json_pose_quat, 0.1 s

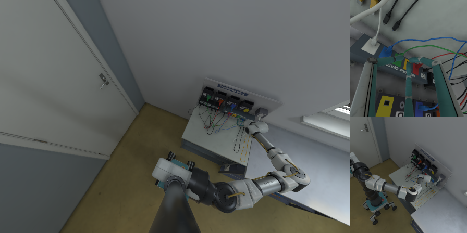R 703 -366 870, 49 25 -84, -23 96 15, 13, tips 0 -23 199, 7 4 199, -6 4 200. Base. Camera 38 14 1942, 38 18 -91, 41 -91 -1
{"arm": {"position": [0.703, -0.366, 0.870], "rotation": [0.264, -0.092, 0.954, 0.106], "gripper": 0.013, "thumb": [0.000, -0.023, 0.199], "index": [0.007, 0.004, 0.199], "middle": [-0.006, 0.004, 0.200]}, "base": [0.000, 0.000, 0.000]}

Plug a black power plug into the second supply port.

{"arm": {"position": [0.656, -0.352, 0.874], "rotation": [0.230, -0.080, 0.966, 0.091], "gripper": 0.011, "thumb": [0.000, -0.019, 0.199], "middle": [-0.007, 0.005, 0.200]}}
